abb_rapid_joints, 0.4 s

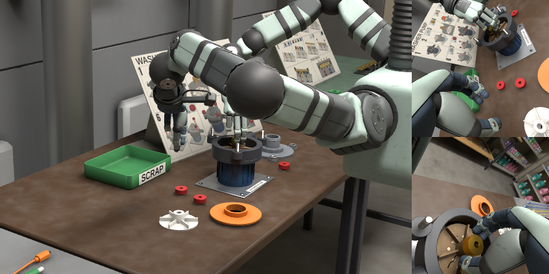R joints 132 6 32 92 -14 -57 -93, 429 6 119, -1 -2 -100, -59 81 -1, 34, tips 13 16 104, 20 62 105, 5 63 105, -8 34 55. L joints 156 68 39 113 53 -35 -97, 426 274 176, 0 0 -100, -47 88 0, 31, tips 13 -18 104, 20 -61 105, 5 -61 105, -8 -34 55. Torso joints 658. Base. Camera -331 1405 643, 49 -81 -32, -85 -53 3
T_ROB_R: MoveAbsJ [131.8,6.1,32.1,91.5,-14.1,-56.7,-93.4], vmax, fine, tool0;
T_ROB_R: g_MoveTo 33.7;
T_ROB_R: Set_thumb [12.8,16.2,104.5];
T_ROB_R: Set_index [20.3,62.4,105.0];
T_ROB_R: Set_middle [5.5,62.5,105.3];
T_ROB_R: Set_ring [-8.2,33.8,55.3];
T_ROB_L: MoveAbsJ [156.2,67.8,38.8,113.2,53.3,-35.3,-97.0], vmax, fine, tool0;
T_ROB_L: g_MoveTo 30.8;
T_ROB_L: Set_thumb [12.8,-17.7,104.2];
T_ROB_L: Set_index [19.7,-60.9,105.5];
T_ROB_L: Set_middle [5.4,-61.3,105.0];
T_ROB_L: Set_ring [-8.3,-33.8,55.4];
Set_torso [658.1];
Set_base [0.0,0.0,0.0];

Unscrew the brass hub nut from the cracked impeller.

T_ROB_R: MoveAbsJ [142.1,14.4,36.0,116.5,2.5,-12.9,-54.5], vmax, fine, tool0;
T_ROB_R: g_MoveTo 33.6;
T_ROB_R: Set_thumb [12.9,16.4,104.5];
T_ROB_R: Set_index [20.3,62.2,105.0];
T_ROB_R: Set_middle [5.5,62.6,105.2];
T_ROB_R: Set_ring [-8.2,33.9,55.4];
T_ROB_L: MoveAbsJ [156.3,67.9,38.7,113.0,53.4,-35.4,-97.2], vmax, fine, tool0;
T_ROB_L: Set_thumb [13.1,-17.5,104.5];
T_ROB_L: Set_index [19.7,-60.8,105.5];
T_ROB_L: Set_middle [5.4,-61.2,105.1];
T_ROB_L: Set_ring [-8.2,-33.8,55.5];
Set_base [-0.1,0.0,0.0];
